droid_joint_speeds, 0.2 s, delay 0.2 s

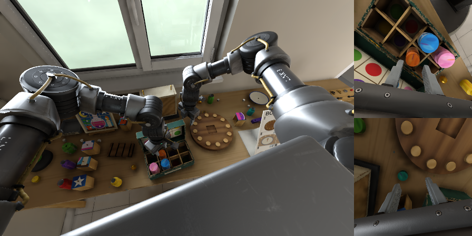R joints 89 29 -118 100 -62 -5 -135, 497 -229 112, 0 0 -100, -91 -42 0, 53. L joints 89 -9 -115 102 -65 -5 -131, 372 -33 123, -2 -1 -100, -49 87 0, 42. Torso joints 802. Base. Head -20 54. Camera 119 -25 728, 55 -20 -81, -34 -94 0

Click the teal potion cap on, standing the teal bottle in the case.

[-0.07, -0.12, -0.01, -0.22, 0.04, 0.04, -0.07, 0.54, 0.00, 0.00, 0.00, 0.00, 0.00, 0.00, 0.00, 0.62, 0.000, 0.000, 0.000, 0.00, 0.00, 0.00]
